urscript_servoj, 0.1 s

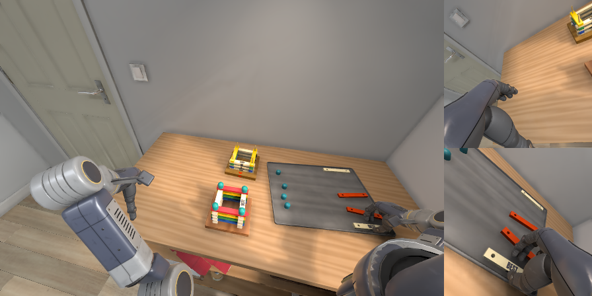R joints 89 29 -15 84 37 -88 -48, 272 -623 27, 0 0 -100, 94 -35 0, 24, tips 15 27 124, 24 66 126, 6 66 125, -10 40 66, -22 39 60. L joints -39 45 36 119 -25 -115 -23, 455 143 204, 0 0 -100, -99 12 0, 96, tips 15 12 123, 21 -106 124, 4 -106 125, -13 -107 122, -28 -104 102. Torso joints 534. Base. Camera 115 -22 626, 75 -19 -64, -24 -97 0
servoj([1.5615, 0.5052, -0.2698, 1.4714, 0.6401, -1.5295, -0.8297]) # right
rq_move(191) # right
set_thumb([0.015, 0.027, 0.124]) # right
set_index([0.024, 0.066, 0.126]) # right
set_middle([0.006, 0.066, 0.125]) # right
set_ring([-0.010, 0.040, 0.066]) # right
set_little([-0.022, 0.039, 0.060]) # right
servoj([-0.6847, 0.7853, 0.6332, 2.0845, -0.4383, -2.0154, -0.4065]) # left
rq_move(0) # left
set_thumb([0.015, 0.012, 0.123]) # left
set_index([0.021, -0.106, 0.124]) # left
set_middle([0.004, -0.106, 0.125]) # left
set_ring([-0.013, -0.107, 0.122]) # left
set_little([-0.028, -0.104, 0.102]) # left
set_torso([0.534])
set_base([0.000, 0.000, 0.0000])

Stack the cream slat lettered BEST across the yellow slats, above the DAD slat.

servoj([1.5484, 0.5145, -0.2723, 1.4556, 0.6368, -1.5184, -0.8213]) # right
rq_move(192) # right
set_little([-0.022, 0.040, 0.059]) # right
servoj([-0.6852, 0.7847, 0.6334, 2.0839, -0.4381, -2.0145, -0.4058]) # left
set_base([0.000, 0.000, 0.0002])
